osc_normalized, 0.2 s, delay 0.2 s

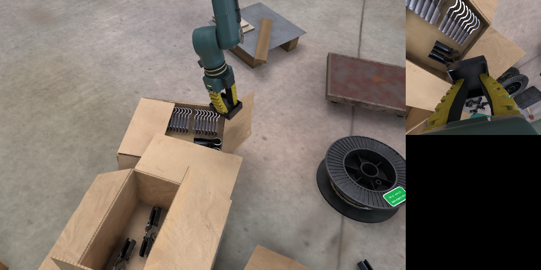R 19 121 282, -15 32 -93, -99 -5 14, 24. Base. Camera 634 552 1030, -49 -41 -77, -70 72 6

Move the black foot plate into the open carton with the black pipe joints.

[0.025, 0.048, 0.009, -0.015, -0.017, 0.087, -0.05, 0.000, 0.000, 0.000]
